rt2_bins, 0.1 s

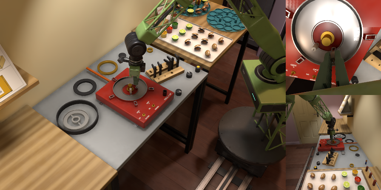R 825 147 916, 0 1 -100, -18 -98 -1, 10. Base. Camera 847 1260 1998, -3 -69 -72, -100 5 0

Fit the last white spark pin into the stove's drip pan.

0 127 128 125 128 128 128 255 128 128 128
